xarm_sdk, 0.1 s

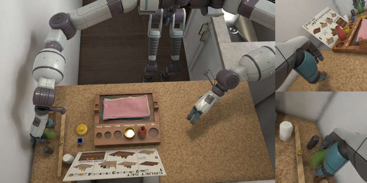R 782 -723 80, 1 1 -100, 84 -55 1, 60, tips 22 17 153, 30 97 154, 6 98 154. L 710 40 132, 23 -19 -95, -72 62 -30, 40, tips 21 -28 153, 30 -88 155, 6 -88 154. Base. Camera 1051 -296 1214, -41 4 -91, 2 100 3
right.set_servo_cartesian([781.7, -722.7, 79.8, 179.7, -0.6, 56.7])
right.set_gripper_position(428)
right.move_thumb(21.8, 17.1, 153.2)
right.move_index(30.0, 96.6, 154.4)
right.move_middle(6.1, 98.2, 154.3)
left.set_servo_cartesian([709.8, 40.4, 132.0, -162.4, 0.4, -130.6])
left.set_gripper_position(283)
left.move_thumb(21.0, -28.2, 153.0)
left.move_index(29.8, -88.2, 154.7)
left.move_middle(6.0, -88.1, 154.1)
base.move(0.0, 0.0, 0.0)

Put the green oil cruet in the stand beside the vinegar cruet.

right.set_gripper_position(374)
right.move_thumb(21.3, 21.1, 153.2)
right.move_index(30.0, 94.5, 154.4)
right.move_middle(6.1, 93.2, 154.3)
left.set_servo_cartesian([709.7, 40.4, 132.1, -162.4, 0.4, -130.6])
left.set_gripper_position(284)
left.move_thumb(21.2, -28.5, 153.0)
left.move_index(29.7, -87.4, 154.7)
left.move_middle(6.0, -87.8, 154.1)
base.move(-0.2, 0.0, 0.0)
